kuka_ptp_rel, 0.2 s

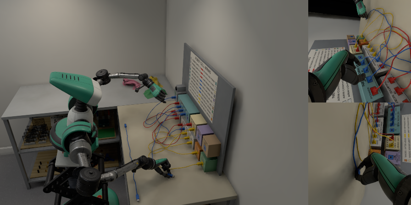R joints 116 86 -124 126 32 -29 -1, 532 -305 13, 61 -37 -70, 52 85 0, 5, tips 15 33 124, 16 62 125, 7 45 63, -10 44 55, -22 42 50. L joints 130 61 -107 99 119 -42 -77, 620 188 233, 72 -1 -70, 2 100 1, 18, tips 15 -24 124, 15 -70 125, 7 -44 74, -10 -40 66, -22 -39 59. Torso joints 190. Base. Camera 235 -1351 1091, 18 86 -48, 98 -20 -1

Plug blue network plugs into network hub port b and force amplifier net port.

R: GRIP(4.8)
L: GRIP(17.9)
